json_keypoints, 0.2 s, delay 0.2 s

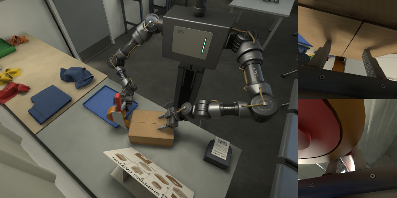R 597 -221 268, 81 35 47, -35 93 -9, 22. L 514 -14 130, 26 -68 -69, 94 35 0, 66. Base. Camera 949 171 941, -55 -31 -78, -45 89 -4
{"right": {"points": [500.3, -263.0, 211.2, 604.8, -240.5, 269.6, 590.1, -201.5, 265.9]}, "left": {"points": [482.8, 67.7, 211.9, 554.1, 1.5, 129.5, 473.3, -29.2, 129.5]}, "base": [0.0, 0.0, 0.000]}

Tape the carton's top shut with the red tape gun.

{"right": {"points": [498.0, -250.5, 213.2, 599.2, -220.2, 271.0, 592.1, -201.5, 270.1]}, "left": {"points": [482.9, 67.3, 203.6, 553.3, 2.9, 119.0, 472.4, -27.5, 118.9]}, "base": [0.1, 0.0, 0.000]}
